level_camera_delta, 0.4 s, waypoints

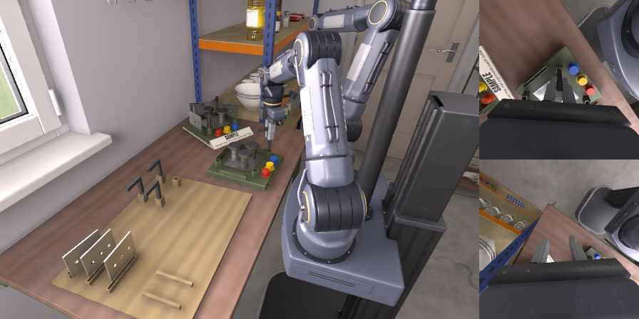R 302 368 1161, 0 100 0, 29 0 -96, 40. L 120 500 946, 1 100 1, 36 0 -93, 11. Base. Camera 1482, 1 54 84, 100 -2 0

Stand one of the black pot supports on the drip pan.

R500500500 L501506500500500500489 B500500500
